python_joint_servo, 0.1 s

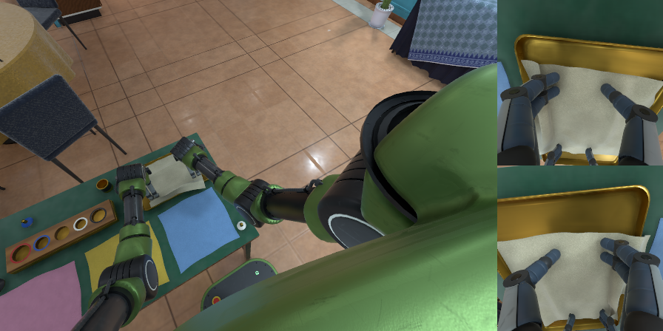R joints -16 23 60 -15 -48 -157, 643 -80 22, -3 -1 -100, -100 1 3, 59, tips 0 -38 145, 12 38 146, -12 38 146. L joints -12 22 62 -10 -47 -164, 645 111 22, -3 0 -100, 100 -2 -3, 61, tips 0 40 145, 12 -38 147, -12 -38 147. Torso joints 713. Base. Head -32 60. Camera 90 -35 902, 42 -27 -87, -53 -85 0
right.servo_j([-0.280, 0.406, 1.050, -0.255, -0.830, -2.739])
right.gripper.move(0.059)
right.move_thumb(0.000, -0.038, 0.145)
right.move_index(0.012, 0.038, 0.146)
right.move_middle(-0.012, 0.038, 0.146)
left.servo_j([-0.215, 0.380, 1.087, -0.170, -0.816, -2.868])
left.gripper.move(0.061)
left.move_thumb(0.000, 0.040, 0.145)
left.move_index(0.012, -0.038, 0.147)
left.move_middle(-0.012, -0.038, 0.147)
torso.move(0.713)
base.move(0.000, 0.000, 0.000)
head.move(-0.559, 1.047)

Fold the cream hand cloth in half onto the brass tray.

right.servo_j([-0.281, 0.393, 1.056, -0.261, -0.805, -2.730])
right.gripper.move(0.061)
right.move_thumb(0.000, -0.040, 0.146)
right.move_index(0.012, 0.038, 0.147)
left.servo_j([-0.216, 0.370, 1.090, -0.174, -0.796, -2.862])
left.gripper.move(0.064)
left.move_thumb(0.000, 0.043, 0.146)
head.move(-0.557, 1.047)
